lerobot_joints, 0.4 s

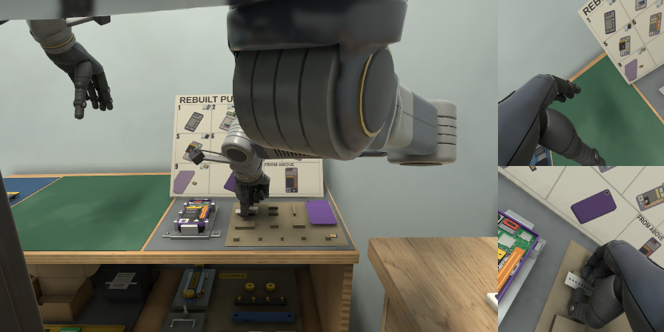R joints 37 72 -101 97 35 -70 76, 534 -119 4, 0 0 -100, 100 -8 0, 6, tips 18 32 106, 18 63 108, 6 43 74, -10 40 66, -22 39 60. L joints 52 99 -64 107 75 -91 53, 490 190 271, 0 0 -100, -100 0 0, 96, tips 15 12 123, 21 -106 124, 4 -106 125, -13 -107 122, -28 -104 102. Torso joints 581. Base. Camera -192 -174 362, 95 6 -31, 5 -100 -3
{"right_j1.pos": 37.1, "right_j2.pos": 72.0, "right_j3.pos": -100.6, "right_j4.pos": 96.6, "right_j5.pos": 34.6, "right_j6.pos": -69.9, "right_j7.pos": 76.0, "right_grip.pos": 6, "right_thumb_x.pos": 17.7, "right_thumb_y.pos": 31.9, "right_thumb_z.pos": 106.5, "right_index_x.pos": 17.7, "right_index_y.pos": 62.9, "right_index_z.pos": 107.9, "right_middle_x.pos": 6.2, "right_middle_y.pos": 43.3, "right_middle_z.pos": 74.3, "right_ring_x.pos": -9.9, "right_ring_y.pos": 40.0, "right_ring_z.pos": 65.6, "right_little_x.pos": -21.6, "right_little_y.pos": 39.0, "right_little_z.pos": 59.5, "left_j1.pos": 52.4, "left_j2.pos": 98.7, "left_j3.pos": -64.1, "left_j4.pos": 106.8, "left_j5.pos": 75.5, "left_j6.pos": -90.7, "left_j7.pos": 53.4, "left_grip.pos": 100, "left_thumb_x.pos": 15.1, "left_thumb_y.pos": 12.0, "left_thumb_z.pos": 123.1, "left_index_x.pos": 21.1, "left_index_y.pos": -105.7, "left_index_z.pos": 124.2, "left_middle_x.pos": 4.0, "left_middle_y.pos": -106.2, "left_middle_z.pos": 125.3, "left_ring_x.pos": -12.5, "left_ring_y.pos": -106.9, "left_ring_z.pos": 121.6, "left_little_x.pos": -28.1, "left_little_y.pos": -104.4, "left_little_z.pos": 102.2, "t1.pos": 580.6, "forward.pos": 0.0, "left.pos": 0.0, "turn_left.pos": 0.0}

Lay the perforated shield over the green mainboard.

{"right_j1.pos": 37.0, "right_j2.pos": 71.8, "right_j3.pos": -100.6, "right_j4.pos": 96.5, "right_j5.pos": 34.5, "right_j6.pos": -70.0, "right_j7.pos": 76.1, "right_grip.pos": 2, "right_thumb_x.pos": 17.6, "right_thumb_y.pos": 35.4, "right_thumb_z.pos": 104.9, "right_index_x.pos": 17.7, "right_index_y.pos": 60.0, "right_index_z.pos": 105.8, "right_middle_x.pos": 6.3, "right_middle_y.pos": 43.3, "right_middle_z.pos": 70.1, "right_ring_x.pos": -9.9, "right_ring_y.pos": 40.0, "right_ring_z.pos": 61.5, "right_little_x.pos": -20.1, "right_little_y.pos": 39.1, "right_little_z.pos": 55.4, "left_j1.pos": 52.4, "left_j2.pos": 98.7, "left_j3.pos": -64.1, "left_j4.pos": 106.8, "left_j5.pos": 75.5, "left_j6.pos": -90.7, "left_j7.pos": 53.3, "left_grip.pos": 100, "left_thumb_x.pos": 15.1, "left_thumb_y.pos": 12.0, "left_thumb_z.pos": 123.1, "left_index_x.pos": 21.1, "left_index_y.pos": -105.7, "left_index_z.pos": 124.2, "left_middle_x.pos": 4.0, "left_middle_y.pos": -106.2, "left_middle_z.pos": 125.3, "left_ring_x.pos": -12.5, "left_ring_y.pos": -106.9, "left_ring_z.pos": 121.6, "left_little_x.pos": -28.1, "left_little_y.pos": -104.4, "left_little_z.pos": 102.2, "t1.pos": 580.5, "forward.pos": -0.1, "left.pos": -0.1, "turn_left.pos": 0.0}
